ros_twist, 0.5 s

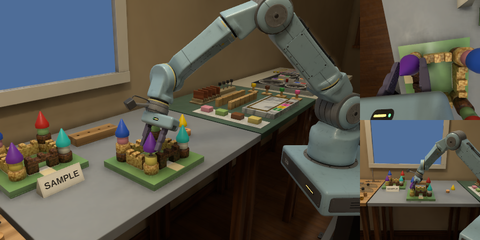R 672 121 106, 31 39 -87, 79 -61 1, 41. Camera 609 892 439, -4 -94 -33, -100 4 1

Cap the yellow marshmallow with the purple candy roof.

twist: {linear: {x: 0.000, y: 0.001, z: -0.033}, angular: {x: 0.00, y: 0.00, z: 0.00}}
gripper: {position: 0.037}
